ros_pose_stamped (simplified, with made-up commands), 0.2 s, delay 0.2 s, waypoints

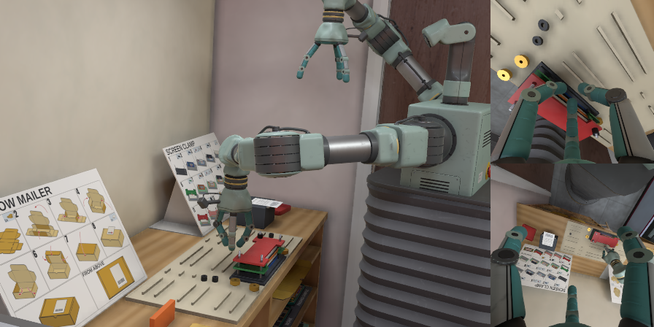R 381 3 512, 0 0 -100, 0 100 0, 142, tips 0 -82 147, 71 41 147, -71 41 147. L 461 343 80, 0 0 -100, 100 -1 0, 22, tips 0 19 147, 17 -9 146, -16 -10 147. Base. Camera -283 1517 577, 51 -84 -20, -85 -53 6
right_pose: {position: {x: 0.3812, y: 0.0027, z: 0.5119}, orientation: {x: -0.001, y: -1.000, z: 0.001, w: 0.002}}
right_gripper: {position: 0.1421}
right_thumb: {thumb_x: 0.0000, thumb_y: -0.0818, thumb_z: 0.1467}
right_index: {index_x: 0.0707, index_y: 0.0408, index_z: 0.1467}
right_middle: {middle_x: -0.0707, middle_y: 0.0408, middle_z: 0.1467}
left_pose: {position: {x: 0.4608, y: 0.3432, z: 0.0800}, orientation: {x: 0.710, y: 0.704, z: -0.001, w: 0.001}}
left_gripper: {position: 0.0219}
left_thumb: {thumb_x: 0.0000, thumb_y: 0.0190, thumb_z: 0.1466}
left_index: {index_x: 0.0166, index_y: -0.0091, index_z: 0.1465}
left_middle: {middle_x: -0.0163, middle_y: -0.0096, middle_z: 0.1466}
base: {forward: 0.0000, left: 0.0000, turn_left: 0.000}

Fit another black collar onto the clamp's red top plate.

right_pose: {position: {x: 0.3809, y: 0.0017, z: 0.5118}, orientation: {x: -0.001, y: -1.000, z: 0.000, w: 0.001}}
left_pose: {position: {x: 0.4717, y: 0.4386, z: 0.0600}, orientation: {x: 0.542, y: 0.840, z: 0.004, w: 0.000}}
left_gripper: {position: 0.0215}
left_thumb: {thumb_x: 0.0000, thumb_y: 0.0196, thumb_z: 0.1466}
left_index: {index_x: 0.0170, index_y: -0.0096, index_z: 0.1464}
left_middle: {middle_x: -0.0158, middle_y: -0.0095, middle_z: 0.1467}
base: {forward: 0.0002, left: -0.0001, turn_left: 0.000}
